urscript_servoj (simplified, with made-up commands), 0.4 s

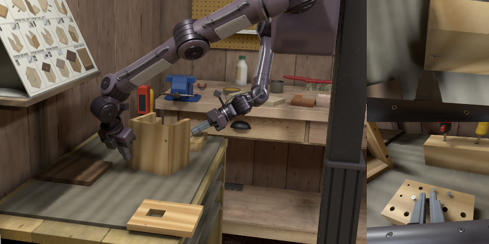R joints 40 57 -121 91 49 -10 -115, 426 -221 71, 79 39 -47, 44 -90 0, 6. L joints 65 3 -130 17 -36 56 25, 577 108 59, -16 -49 -86, -95 30 1, 0. Torso joints 920. Base. Camera 19 1569 595, 24 -94 -26, -97 -25 2
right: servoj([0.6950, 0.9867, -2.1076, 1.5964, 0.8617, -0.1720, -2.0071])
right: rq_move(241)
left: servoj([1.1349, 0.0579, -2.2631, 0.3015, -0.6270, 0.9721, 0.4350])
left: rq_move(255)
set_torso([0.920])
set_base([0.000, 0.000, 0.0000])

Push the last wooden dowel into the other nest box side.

right: servoj([0.7363, 1.0560, -2.1048, 1.7054, 0.8275, -0.1934, -2.0347])
right: rq_move(255)
set_base([0.000, 0.000, -0.0001])
